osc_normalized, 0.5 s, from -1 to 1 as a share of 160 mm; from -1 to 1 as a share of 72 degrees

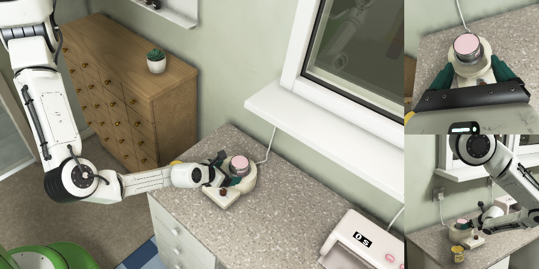R 698 -352 108, 81 -7 -59, -9 -100 0, 86. Camera 126 -774 1010, 50 49 -71, 71 -71 1

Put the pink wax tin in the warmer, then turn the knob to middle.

[-0.258, -0.090, -0.075, 0.004, 0.034, 0.079, -0.82]
